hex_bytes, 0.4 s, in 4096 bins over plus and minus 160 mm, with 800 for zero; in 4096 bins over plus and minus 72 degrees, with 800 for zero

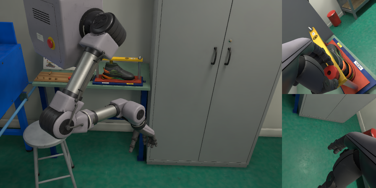R 25 809 883, -14 96 -26, 63 29 72, 96, tips 15 -12 123, 26 105 124, 5 106 125, -16 106 122, -40 102 103. L -289 697 1710, -1 100 1, -99 -1 11, 29, tips 16 -26 124, 22 -69 125, 5 -70 125, -12 -43 56, -28 -40 51. Base. Camera 1691, 2 51 86, 100 -4 0

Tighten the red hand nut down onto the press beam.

8008008008008008000008008008008008008008008008008008008008008008007FA80780280B800B2ADB57FF86C81E80E7C88108007C4816800800800800800800800800800
